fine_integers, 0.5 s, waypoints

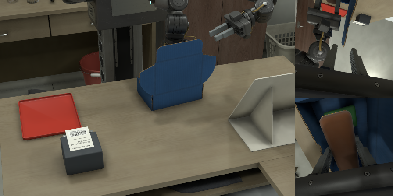R 569 -5 100, 0 -11 -99, 100 5 0, 54. L 640 144 271, 4 -95 -31, 100 5 0, 30. Base. Camera 2052 -633 1045, -79 28 -55, 34 94 0
56907,-464,9990,21155,22189,-1164,5448,64036,14367,27083,13953,14593,-10168,2957,0,0,0

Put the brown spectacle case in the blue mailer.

56977,-313,4689,21160,22205,-1121,5063,64076,14277,27111,13962,14602,-10165,2958,6,0,4
